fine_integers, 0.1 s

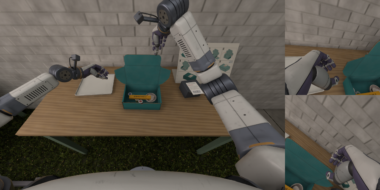R 643 -67 1112, 9 0 -100, 99 6 9, 26, tips 15 26 124, 21 67 125, 4 67 125, -12 68 122, -27 70 110. L 626 227 961, 12 -75 -65, -99 -14 -1, 26, tips 15 -27 124, 21 -68 125, 4 -67 125, -12 -68 122, -27 -70 109. Base. Head 0 50. Camera 127 1 1365, 64 0 -77, 0 -100 0
64297,-6654,111168,21132,22377,1006,2606,1510,2637,12448,2124,6737,12528,403,6749,12527,-1214,6773,12174,-2704,6986,10952,62592,22728,96078,18474,-16134,8591,2566,1496,-2668,12396,2138,-6752,12520,373,-6716,12533,-1229,-6805,12167,-2743,-7019,10942,0,0,0,6,8711

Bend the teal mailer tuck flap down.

65797,-5864,110068,21977,21513,967,2601,1520,2582,12482,2122,6652,12524,401,6698,12529,-1217,6767,12177,-2709,6969,10951,64768,23912,97149,18036,-14831,9731,2596,1503,-2636,12403,2136,-6772,12524,371,-6710,12536,-1231,-6800,12170,-2745,-7071,10939,12,4,2,9,8712
